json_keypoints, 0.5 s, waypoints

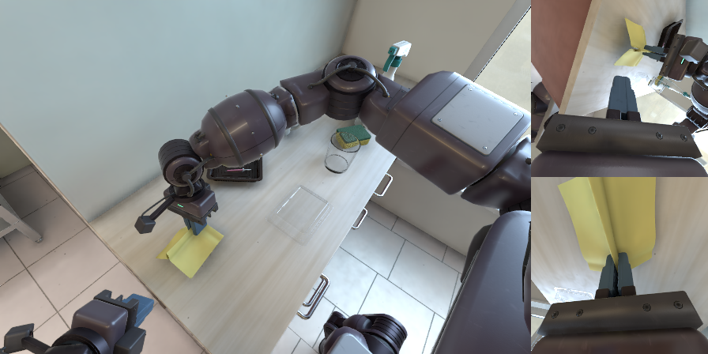R 633 102 917, -19 7 -98, 94 29 -16, 3. L 541 270 986, 36 -61 -70, 35 -61 71, 0. Camera 353 229 1441, 41 -50 -76, -71 -70 8
{"right": {"points": [656.5, 93.1, 1034.2, 622.6, 98.5, 918.6, 644.1, 105.1, 914.8]}, "left": {"points": [498.3, 343.1, 1070.7, 544.7, 263.5, 993.2, 537.6, 275.7, 979.0]}}

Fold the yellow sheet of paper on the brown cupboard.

{"right": {"points": [663.6, 81.9, 1027.4, 607.4, 107.3, 923.7, 631.1, 107.8, 914.1]}, "left": {"points": [499.2, 343.4, 1068.8, 545.4, 263.8, 991.2, 538.3, 276.0, 977.1]}}
